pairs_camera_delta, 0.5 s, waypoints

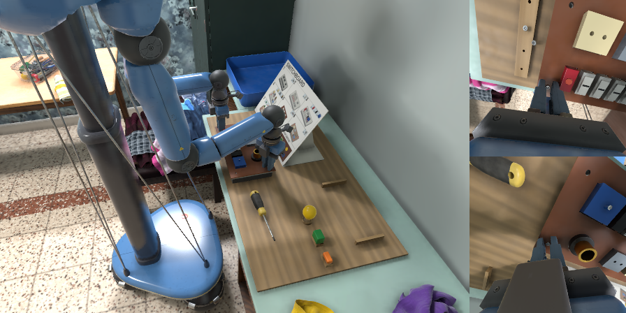R 125 32 1143, 0 72 69, -77 -45 46, 13. L -58 -127 1308, 0 72 69, 29 66 -69, 13. Base. Camera 1681, 0 -72 -69

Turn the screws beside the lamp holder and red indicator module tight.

R: position x=+1 y=+0 z=+0 rotation rx=+0.0 ry=-29.3 rz=-28.4 | L: position x=+0 y=-11 z=-11 rotation rx=+0.0 ry=-18.6 rz=-18.0 | base forward=+0 left=+0 turn_left=+0.0
